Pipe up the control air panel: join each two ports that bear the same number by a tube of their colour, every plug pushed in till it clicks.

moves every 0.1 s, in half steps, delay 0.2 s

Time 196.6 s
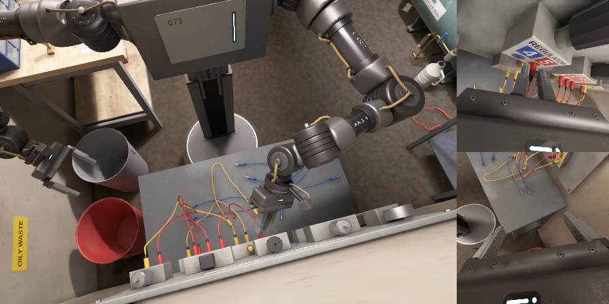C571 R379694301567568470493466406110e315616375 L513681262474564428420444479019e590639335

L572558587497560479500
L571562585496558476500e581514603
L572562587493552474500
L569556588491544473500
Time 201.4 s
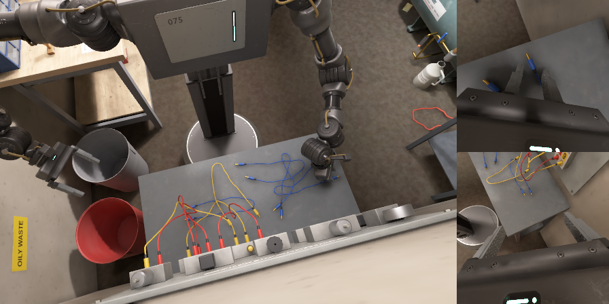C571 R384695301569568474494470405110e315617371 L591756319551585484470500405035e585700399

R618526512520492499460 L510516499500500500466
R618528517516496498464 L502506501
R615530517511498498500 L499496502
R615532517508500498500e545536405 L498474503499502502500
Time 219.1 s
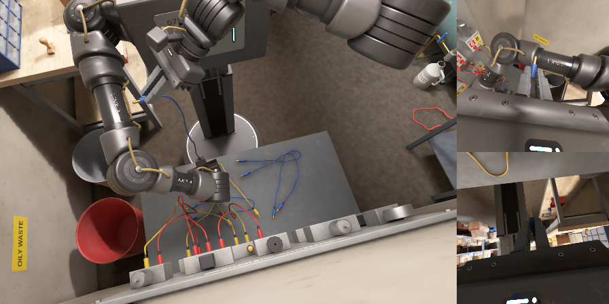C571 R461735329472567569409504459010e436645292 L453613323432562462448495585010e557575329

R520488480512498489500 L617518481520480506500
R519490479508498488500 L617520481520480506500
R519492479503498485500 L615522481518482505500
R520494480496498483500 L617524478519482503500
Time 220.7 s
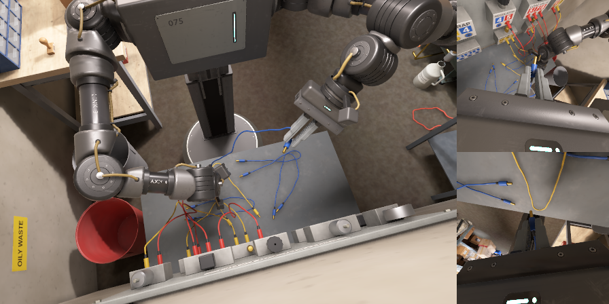C571 R479733315508592539417528452010e421637287 L528638308447573458418468548010e616607361

R548482474476506482500e501486498 L555606493506476506500
R550480475479506484500e510486499 L549610494505474508500
R550480475479506484500e510488499 L545612496505474508500
R551480473481506485500 L543614497505474508500
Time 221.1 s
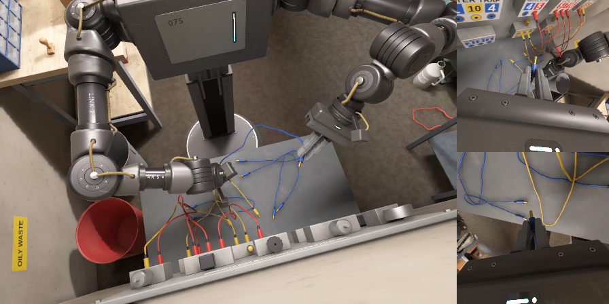C571 R487730311520595523418529450010e419636286 L538655306450573454414464535010e622620370

R551478473481504485500 L541612496503474507500e511558550
R553480473481504485500 L542612494503474507500
R553482473478506486500 L546610492503474507500
R555482471478508486500 L551608491503476507500
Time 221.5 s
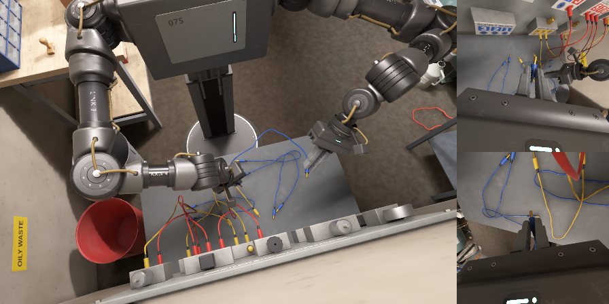C571 R498726305531595508420531449010e422634286 L547680304456572447411458516010e625633379

R557482470477508485500 L557606489502476504500
R561486468475508484500 L562604485502476501500
R562490467472508484500e537508510 L567600481503476499500
R566494464470510483500e545508512 L575594477504478498500
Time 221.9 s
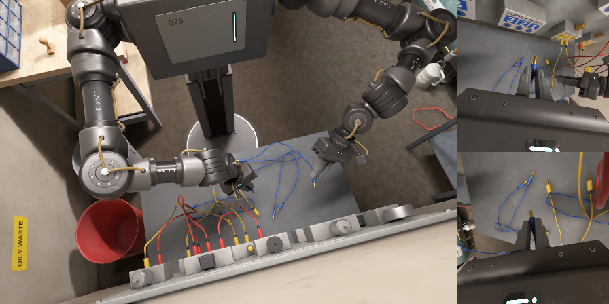C571 R508723300539592495420531448010e426634287 L556698303461572443411454503010e625643388

R569496464468510484500e545518515 L582586472505478496500
R568500465468510484500e536542518 L586576467506480494500
R561500468468508484500e530548520 L581568464507482493500
R545502474474506488500e525536516 L566550461506486494500
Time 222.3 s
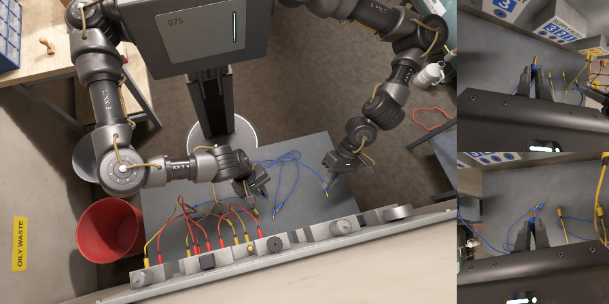C571 R522722292548583473420528447010e434636289 L572718298472574439411456487010e624650391

R531500482482504491500e518522512 L546534463505490496500
R517500489 L525516476
R505500496497502498500
hold
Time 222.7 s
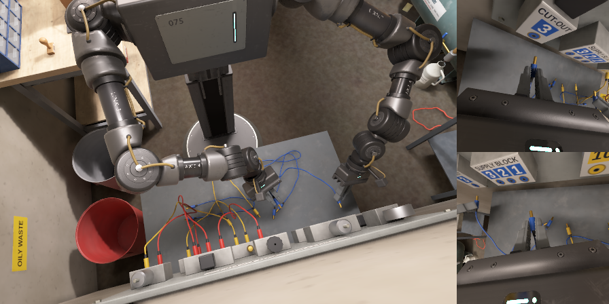C571 R530722288552574458420526446010e439642292 L584728290479577440412459477010e622653387

hold
hold
R499500502
L498500499
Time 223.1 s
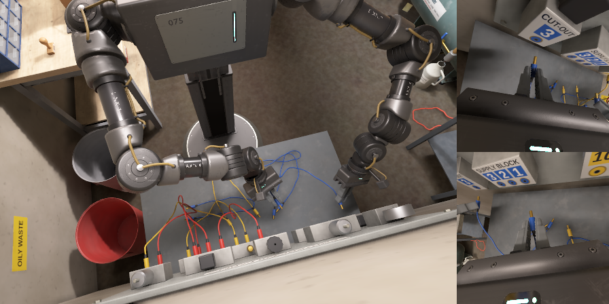C571 R531722287552574457420526447010e440643293 L584728290480578440411459477010e622654386

L497500498
hold
hold
hold
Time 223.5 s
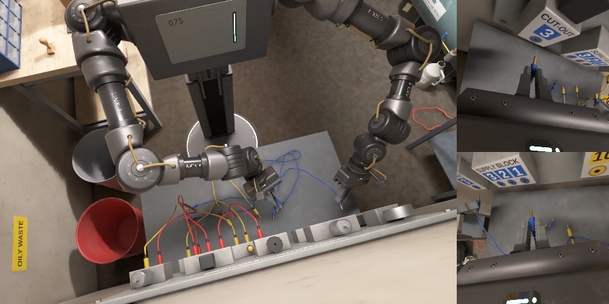C571 R531722288552574457420526447010e440643293 L584728290480578440411459477010e621654386

L513492492502504501500
L525486483506506502500
L526488474
L513496473
L505500477
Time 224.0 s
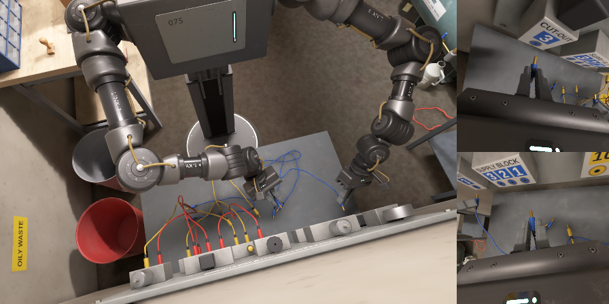C571 R531722288552574457420526447010e440643293 L586727288478578442411459478010e621653385

L504498483
L504498486
L503500485498500499500
L504498479
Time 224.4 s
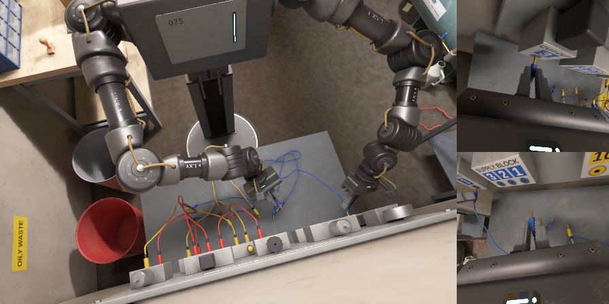C571 R531722287552574457419526447010e440643293 L588727284478579443411459478010e620653381

L506498473496498499500e495498485
L508496469494498498500
L508496465491496499500
R501502496 L509494461
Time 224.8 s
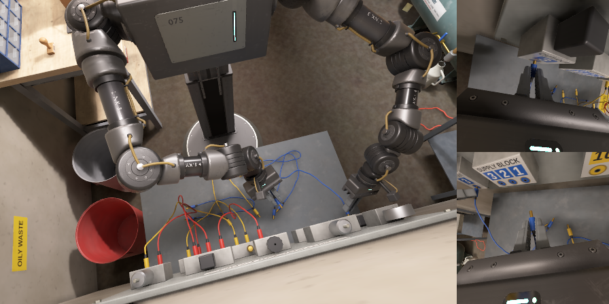C571 R531722288552574457420526447010e440643293 L589727282478579443411460479010e619653378

L511494457491496499500
R500504493 L509494461
L510494459489494498500
L511494457
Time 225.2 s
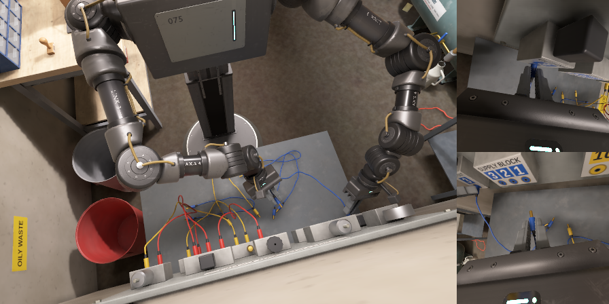C571 R530721288552574457420526446010e440643293 L589727280478579443411459479010e618653377

hold
hold
L509494461489496498500
L505496474492498497500
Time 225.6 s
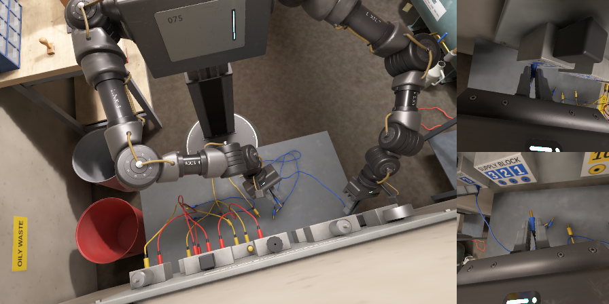C571 R530721289552574457420526446010e440643293 L589727280478579443411459478010e618653376

L502496487496500499500
R503504492 L498498496497502501500
L497498505500502500500
hold
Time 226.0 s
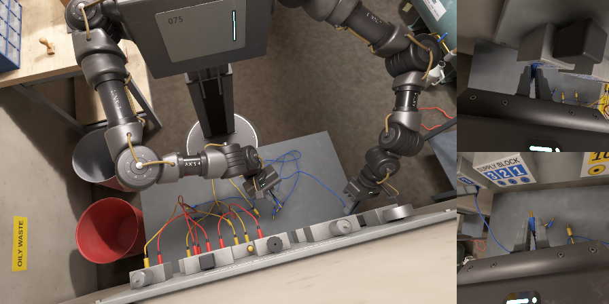C571 R530722288552574457419526447010e440643292 L589727280478579443411460478010e619653377

L495498504
hold
R501498503 L497498505
hold
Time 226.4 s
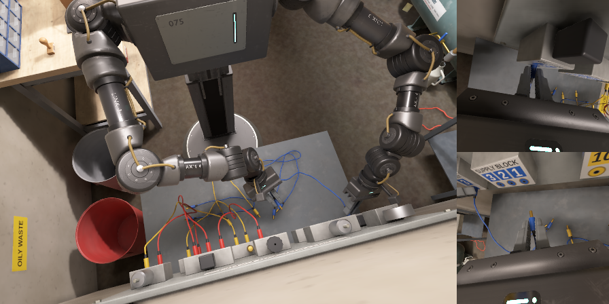C571 R530722287552574457419526447010e440643292 L589727280478579443411460478010e619652377

R499498502 L495498504
hold
L497498505500502500510
L496498507500502500508
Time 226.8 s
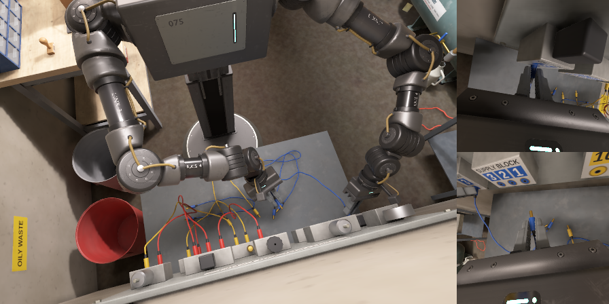C571 R531722287552574457419526447010e440643293 L589727280478579443411460479010e619652378

hold
hold
R498502503503498495500 L503490509
R495504508510494485500 L509470523
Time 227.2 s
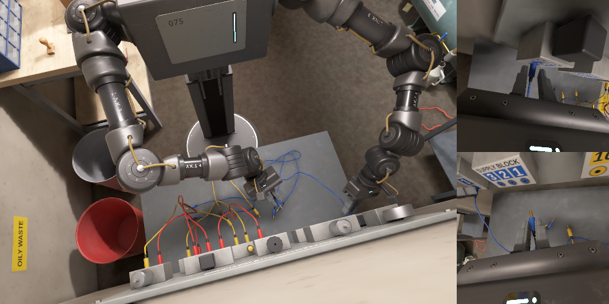C571 R531722287552574457420526447010e440643293 L589727280478579443411460479020e619652378

R491504513517492478500 L514456548502510497500
R488500518520492473500e434520488 L515454576505528489500
R490498520519492471500e436522492 L514462600505544482506
R491500521519492471500e438528496 L514470611504556476500
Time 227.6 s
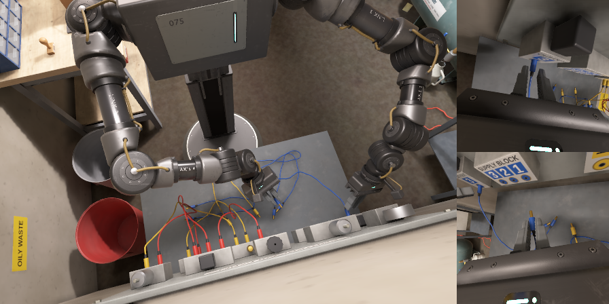C571 R530723289558572463423535446010e434645291 L591722285477580444410460480018e622649382

R495504516519496471500e444538502 L514476614502560475500
R500504512517502470500e451546509 L517476614500560474500
R503504507510512470500e467556517 L519472610497558475500
R507506500502524475500 L522466610496558473500
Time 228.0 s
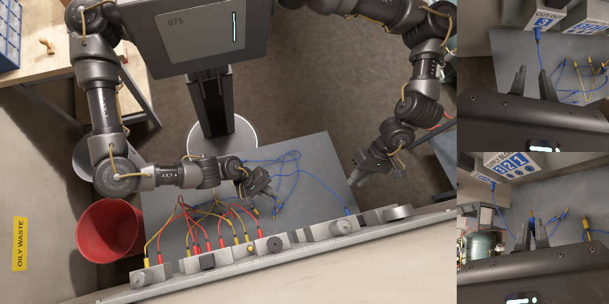C571 R528723292572564474434554449010e422650290 L594716305472584454404474511024e627640394

R512506493494534480500 L528460604490556475500
R519506486487538487500 L534452598486552477500
R524508485485540493500e550552537 L536450595480548480540
R533508483485540497500e570542539 L535450592473548483540
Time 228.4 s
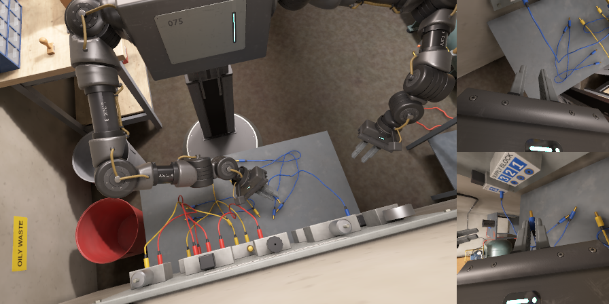C571 R530724292578552466438567459010e419661294 L598710325472588461412492546024e630631410

R546510484487538501500e586536544 L529454591464546486540
R565508488490534505500e596532550 L520458587454546494540
R584506492496524509500e596528555 L511464579452542500540e463444605
R594506499505510515500e587524554 L508472565455538504540
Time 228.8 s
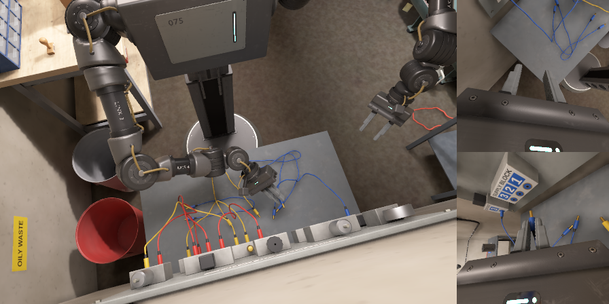C571 R535726289568546443431565469010e430670302 L605700342469584456430512571048e629619431

R595506500511500517500e576516552 L505480544466528504536
R588506497514496516500e572506547 L502490523
R572506492514494511500e565496540
R556504484512494508500 L498500499500502500500
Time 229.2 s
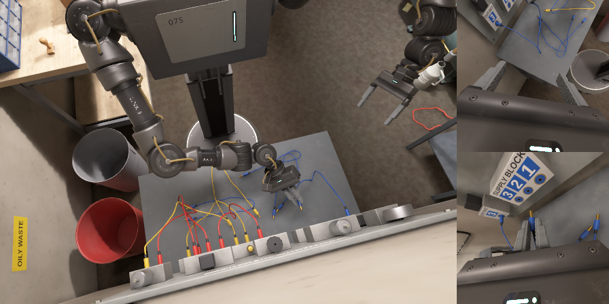C571 R550727288559550436424560477010e447675312 L607695355457570443448531579096e623610447

R533502483508496505500
hold
R504498498
hold
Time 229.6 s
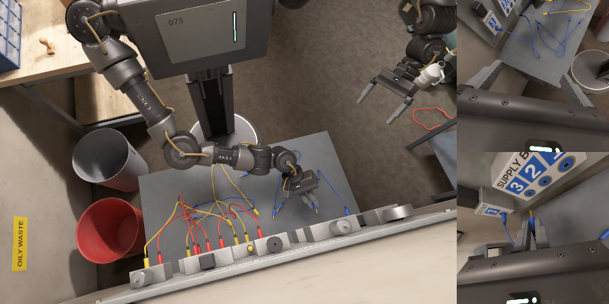C571 R564728285557559443420556479010e458674318 L607694356454568443451535580110e623610448

hold
hold
hold
R493498481498500499500
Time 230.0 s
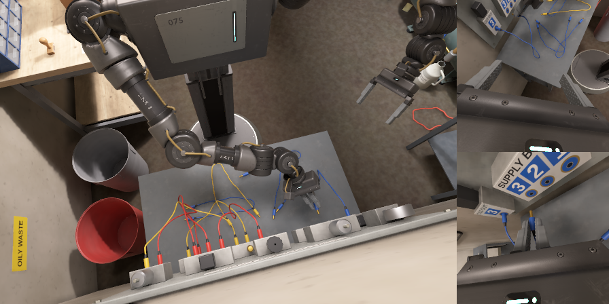C571 R564728285556560443420556479010e458673318 L607694356454568443451534580110e623610448

R489498466
R491498459
R499500468498500499500
R506500480
R506500487
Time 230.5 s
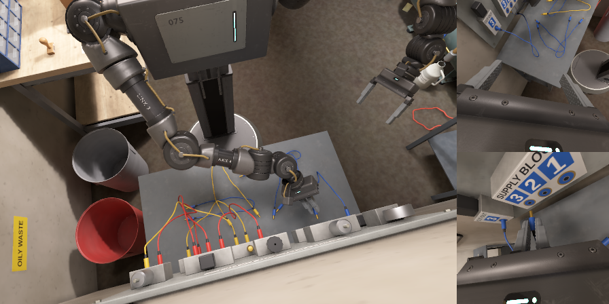C571 R563728280557559443420556479010e457673317 L607694356454568443451534580110e623610448

R504498486
R502500482499502502500
R502502475
R504504469498504499500
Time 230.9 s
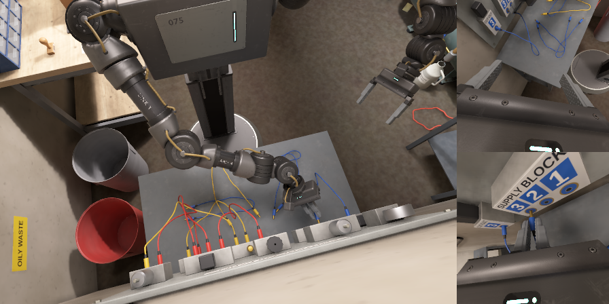C571 R564728277557559442420556479010e459672317 L607694356454568443451534580110e623610448

R501506465498504499500
R500506460497506501500
R501508455
R499510454497506501500 L501502491
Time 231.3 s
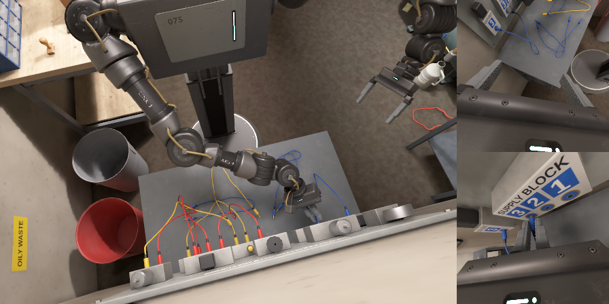C571 R564728274556558442420556479010e461671318 L607694357454568442451535580110e623610448

R498510451
R498510448496508499500
R498510448
R498510448
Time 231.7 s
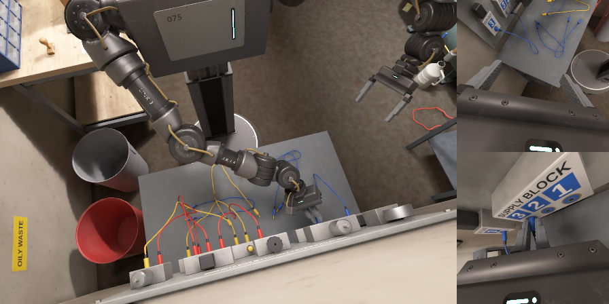C571 R564728273557559442420556479010e462670319 L606693358454567442451535580110e623610448

hold
R496510452
R497506467497506501500e505492496
R496504483500504500500e497494491
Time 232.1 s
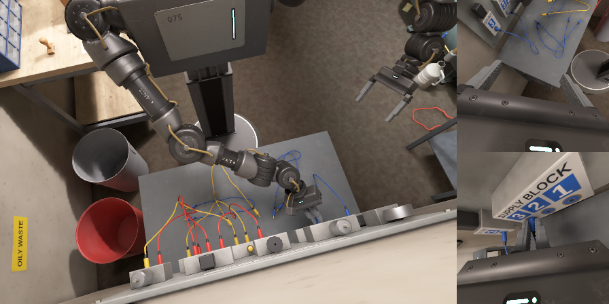C571 R565728273557558442420556479010e462671319 L606694358454567442451535580110e623610448

R498500496500502500500
R497500505500500500500
R498498506500500500500 L496498502
R497498505
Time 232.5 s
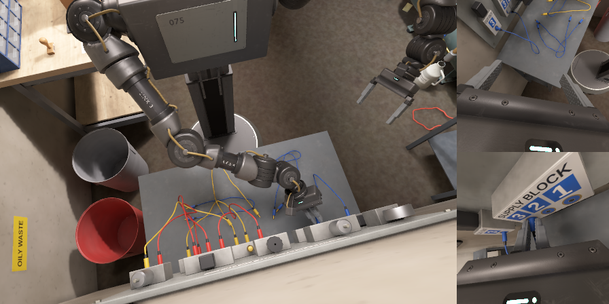C571 R565728273556559442420556479010e461670317 L607694356454568443451534580110e623610448

hold
L499500502
hold
R496498507500500500510
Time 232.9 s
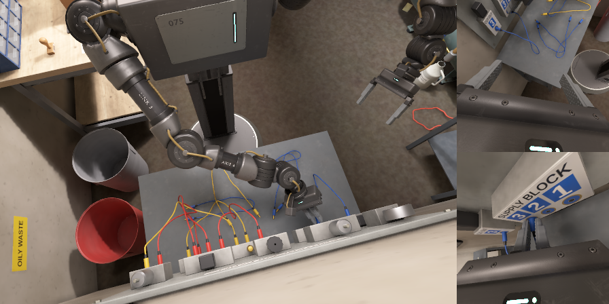C571 R565728273556559442420556479010e461670317 L607694356454568443451534580110e623610448

R497498508500500500508
hold
hold
R490492508 L490508489503498499500
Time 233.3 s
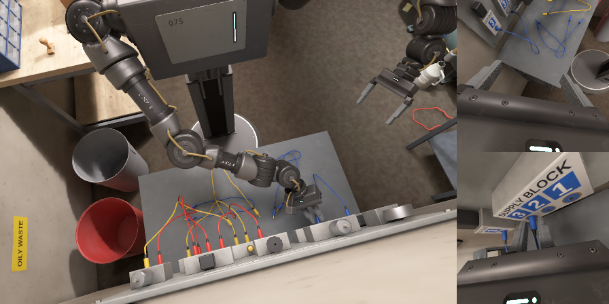C571 R565727274557559442420556479020e460670317 L607694356454568443451534580110e623610448

R473476523500498500500 L474524471507494497500
R443466537499492502500 L452542452512492496500
R413462542499484502500e389508440 L436554437516490494500
R391466539499476504506e369504437 L425560428519488493460
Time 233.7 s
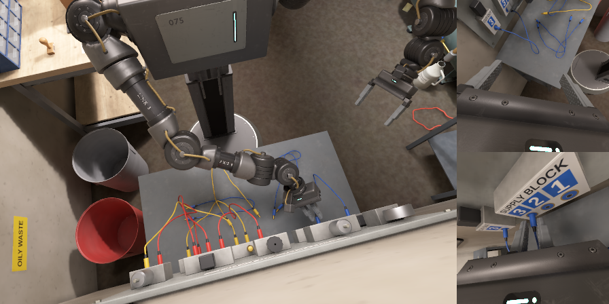C571 R563726276557559442420556479018e457671315 L605696354455569443450533580110e624611446

R386470536499472504500e365498443 L423562424519488493460
R386474536499470504500e369494453 L426564426519488493460
R384474539497468505500e369486460 L428566424520488491460
R383476536497468505500e370478468 L428564427522488493460
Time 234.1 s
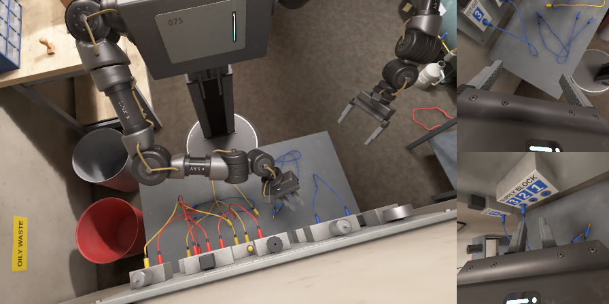C571 R547720283561560448422554470024e434672304 L594706343461576448446527580108e629621431

R380476534496468507500e372470474 L425564425522490493460
R377478528496470507500e372464481 L425564425522490493467
R377480525496472507500e374460488 L425562425520490494500
R374482521493472507500e372454495 L426562426520490494500
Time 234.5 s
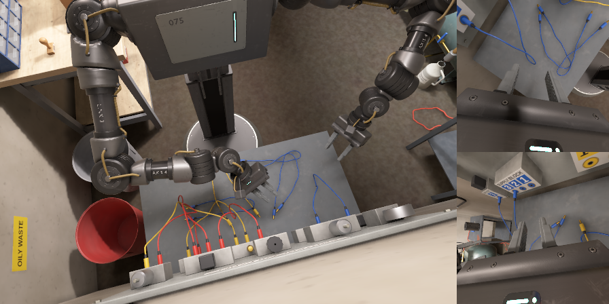C571 R526714290569561460428551453024e410669298 L580718329468584456441519578050e630635406

R377482518492472509500 L426560426520490494500
R374482514492474509500 L425560425522492493500
R373484508492476509500 L424560427520492494500
R371486504489476510500 L425558428519492493500e410538375
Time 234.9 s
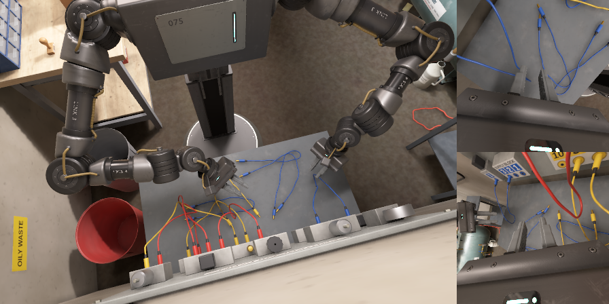C571 R499710296572563472437545437024e386661297 L564732313475591467436510576024e621647379

R372488498487476508500 L429556430519492493500e407530387
R372488498486476510500 L438554438516494494500e409526405
R373488497485478512500 L452550452512496496500
R374486499483478511500 L469538470
